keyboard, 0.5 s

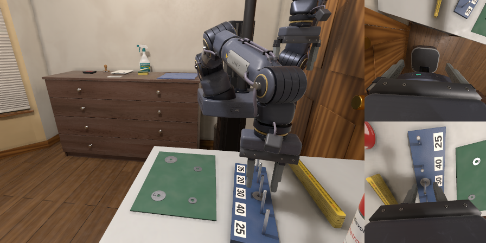R 179 298 367, 0 100 0, -96 0 28, 42. L 367 77 683, 0 100 0, -100 0 -4, 110. Camera 1149, 0 37 93, 100 0 0

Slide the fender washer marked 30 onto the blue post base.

R> d1 r84
